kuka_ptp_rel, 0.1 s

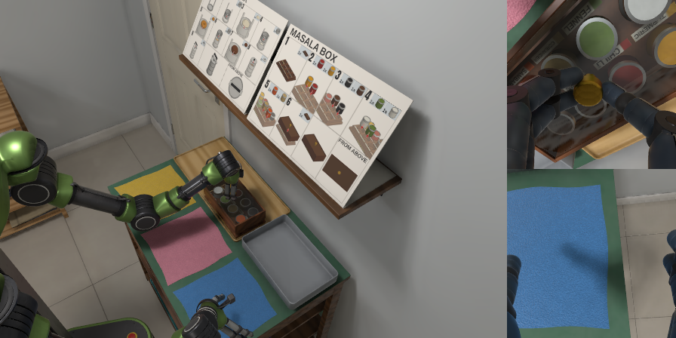R joints 7 18 116 57 -113 82, 598 -162 133, 53 21 -82, 37 -93 0, 126, tips 0 -75 146, 12 74 147, -12 74 147. L joints 7 39 83 -32 -99 -132, 681 343 104, -2 -4 -100, 40 92 -4, 15, tips 0 16 144, 12 -16 146, -12 -17 146. Torso joints 509. Base. Camera 554 -700 1343, 14 68 -72, 98 -20 0

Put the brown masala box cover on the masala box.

L: PTP_REL {A1 0.02, A2 -0.21, A3 -0.14, A4 0.04, A5 0.30, A6 0.17}
L: GRIP(0.0)
